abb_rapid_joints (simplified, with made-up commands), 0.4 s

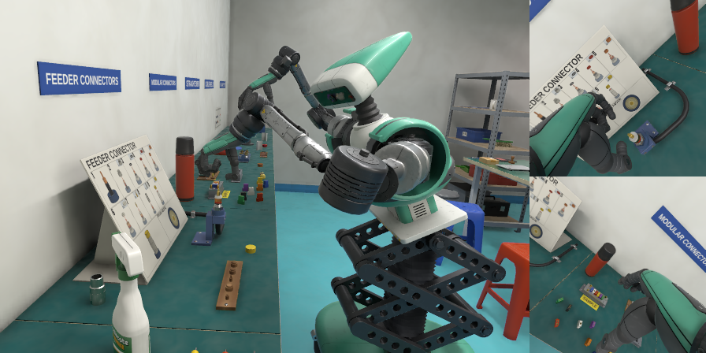R joints 148 81 -73 120 -84 101 -140, 465 -305 988, 0 1 -100, 100 0 0, 96, tips 15 -12 123, 21 106 124, 4 106 125, -13 107 122, -28 104 102. L joints 114 54 -70 120 69 -80 51, 578 113 834, 2 -4 -100, -97 26 -3, 25, tips 17 -19 107, 17 -74 108, 6 -44 74, -10 -40 66, -21 -39 60. Torso joints 45. Camera 519 1041 1075, -7 -97 -24, -100 6 5
T_ROB_R: MoveAbsJ [147.9,80.8,-72.5,120.4,-83.7,101.4,-139.7], v10, fine, tool0;
T_ROB_R: g_MoveTo 96.0;
T_ROB_R: Set_thumb [14.9,-12.0,123.1];
T_ROB_R: Set_index [21.1,105.6,124.2];
T_ROB_R: Set_middle [3.9,106.3,125.3];
T_ROB_R: Set_ring [-12.6,106.7,121.6];
T_ROB_R: Set_little [-28.2,104.4,102.2];
T_ROB_L: MoveAbsJ [114.2,53.5,-70.3,119.7,69.2,-80.4,51.2], v10, fine, tool0;
T_ROB_L: g_MoveTo 24.8;
T_ROB_L: Set_thumb [16.6,-19.2,106.7];
T_ROB_L: Set_index [16.6,-74.4,107.8];
T_ROB_L: Set_middle [6.4,-43.8,73.7];
T_ROB_L: Set_ring [-9.7,-40.3,65.8];
T_ROB_L: Set_little [-21.1,-39.2,59.8];
Set_torso [44.9];

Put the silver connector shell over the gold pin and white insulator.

T_ROB_L: g_MoveTo 71.1;
T_ROB_L: Set_thumb [17.2,5.8,123.4];
T_ROB_L: Set_index [19.4,-102.1,124.5];
T_ROB_L: Set_middle [4.6,-83.1,121.9];
T_ROB_L: Set_ring [-9.7,-40.5,65.8];
T_ROB_L: Set_little [-21.0,-39.3,59.9];
